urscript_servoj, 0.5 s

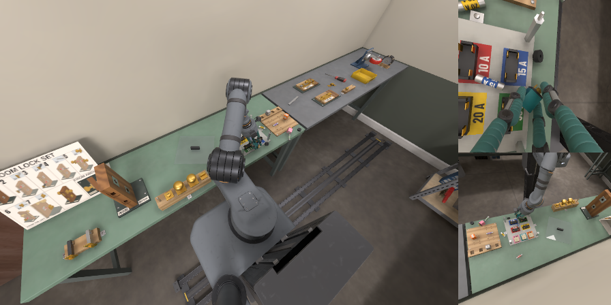R joints 3 40 67 91 -63 37 -144, 426 -380 42, -27 -33 -91, -59 -69 42, 32. Torso joints 863. Base. Camera -1 129 878, 47 -32 -82, -56 -83 0
servoj([0.0546, 0.7049, 1.1716, 1.5839, -1.0990, 0.6423, -2.5170])
rq_move(190)
set_torso([0.863])
set_base([0.000, 0.000, 0.0000])

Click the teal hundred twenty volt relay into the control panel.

servoj([-0.0630, 0.8509, 1.0407, 1.7854, -1.2522, 0.5652, -2.4093])
rq_move(255)
